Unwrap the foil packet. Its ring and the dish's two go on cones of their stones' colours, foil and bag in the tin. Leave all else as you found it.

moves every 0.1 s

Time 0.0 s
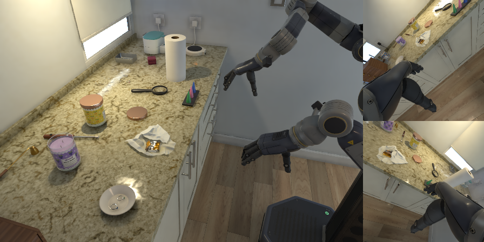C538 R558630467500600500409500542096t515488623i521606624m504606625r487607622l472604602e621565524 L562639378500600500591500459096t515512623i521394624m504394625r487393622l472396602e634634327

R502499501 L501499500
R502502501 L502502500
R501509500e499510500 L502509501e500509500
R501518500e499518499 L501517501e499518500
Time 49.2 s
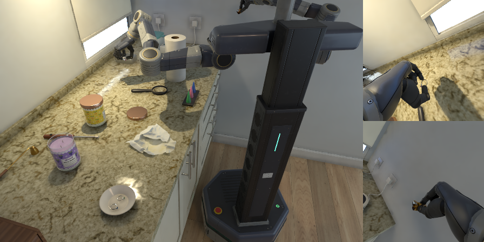C538 R589600655478583552468444576000t515537625i518550625m506545563r490543556l478542551e681590579 L424640562500600500599500516007t517469606i518438608m507456564r490458557l478459551e469611492

R509500503e503502499 L511457512500503500500
R501499499e499501501 L514468517500508500500
L515480521500514500500
L519489525500517500500
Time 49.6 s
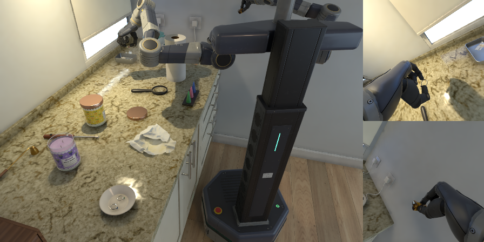C538 R591600656479583552470444577000t515537625i518550625m506545563r490543556l478542551e682590579 L431625571500600500600500500007t517469606i518438608m507456564r490458557l478459551e468603497

L522494529500517500500
L524497531500517500500e499499517
L525498533501517500500e500497516
L525499533501517500500
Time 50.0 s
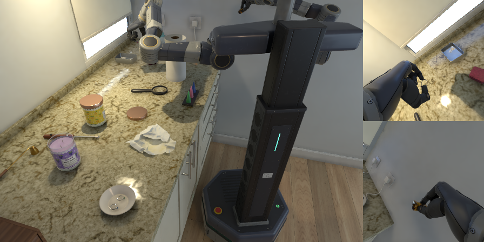C538 R591600656479583552470444577000t515537625i518550625m506545563r490543556l478542551e682591579 L441625586500600500596500473007t517469606i518438608m507456564r490458557l478459551e468603504

L525499532500517500500
L525499532500517500500
L525499533501517500500
L525499533501517500500e502500522
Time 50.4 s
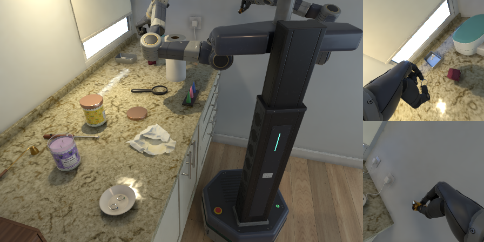C538 R591600656479583552470444577000t515537625i518550625m506545563r490543556l478542551e682591579 L452625601500600500586500449007t517469606i518438608m507456564r490458557l478459551e468604513

L525499533500517500500e503499522
L525499533500517500500e504501523
L524499530501516500500e505501524
L515499518501509501500
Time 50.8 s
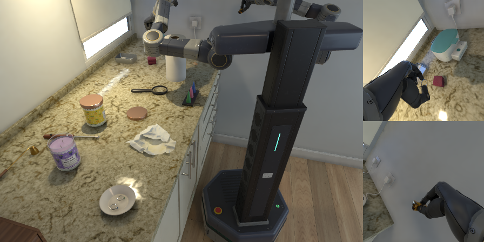C538 R591600656479583552470444577000t515537625i518550625m506545563r490543556l478542551e682590579 L462625615500600500571500429007t517469606i518438608m507456564r490458557l478459551e470603523

L505499504501503501500
hold
Li501505498l500500501
L501499499
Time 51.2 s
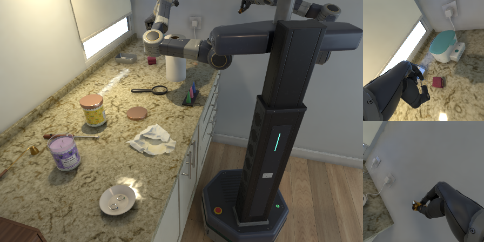C538 R591600656479583552470444577000t515537625i518550625m506545563r490543556l478542551e682590579 L462625615500600501570501429007t517469606i518438608m507456564r490458557l478459552e470604524

hold
hold
R502500499 L502499499
R502500499
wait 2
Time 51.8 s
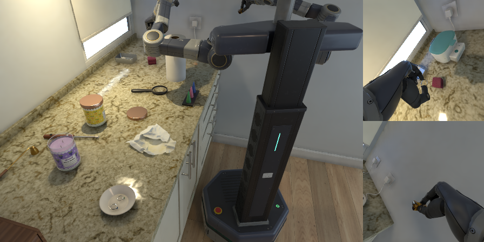C538 R591600656479583552470444577000t515537625i518550625m506545563r490543556l478542551e682591579 L462625616500600501570501429007t517469607i518438608m507456564r490458557l478459552e470604524

Re498505503
Re497514506
Re496519507
Re495516506
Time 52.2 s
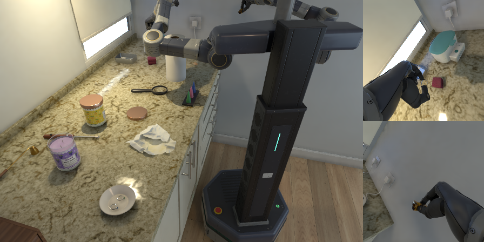C538 R591600656479583552470444577000t515537625i518550625m506545563r490543556l478542551e681596580 L462625616500600501570501429007t517469607i518438608m507456564r490458557l478459552e470603524

hold
hold
hold
B500500503
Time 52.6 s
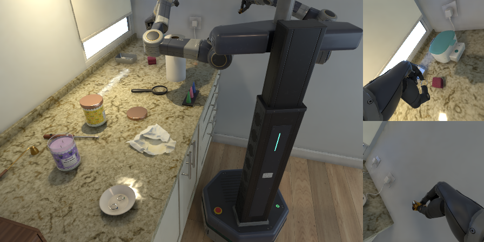C538 R591600656479583552470444577000t515537625i518550625m506545563r490543556l478542551e681597581 L462625616500600501570501429007t517469607i518438608m507456564r490458557l478459552e470603524

B500500508
B500499515
B500499522
B501499529
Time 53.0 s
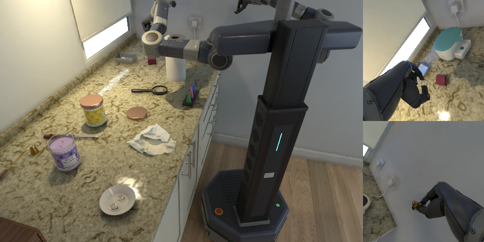C538 R586600656477583552467444576000t515537625i518550625m506545563r490543556l478542551e677597585 L458625611500600500573501431007t518469607i518438608m507456564r490458557l478459552e469603518

B501499535
B501498541
B500498547
B501498553
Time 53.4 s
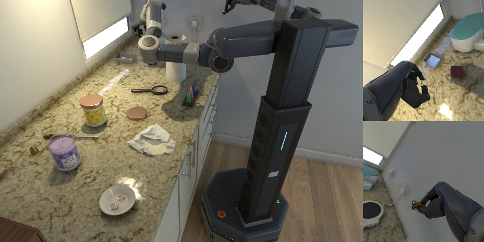C538 R564600653470583548457444571000t515537625i518550625m506545563r490543556l478542551e665597594 L444625592500600500581501442007t518469607i518438608m507456564r490458557l478459552e467603502

B501497558
B501497563
Lt499499499i501505497 B501497567
B501497570
